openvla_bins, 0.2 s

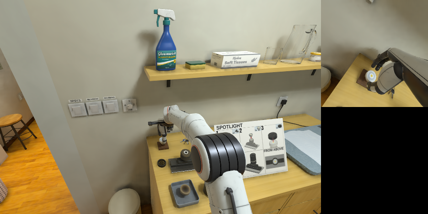R 16 201 979, 1 88 48, -17 -47 86, 58, tips 21 27 177, 34 106 178, 9 105 178, -14 57 94, -30 55 85. Base. Camera 1599, 0 -88 -48

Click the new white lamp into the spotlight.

127 134 131 128 128 128 90 128 131 128 128 124 128 128 124 129 128 128 129 128 128 128 128 128 128
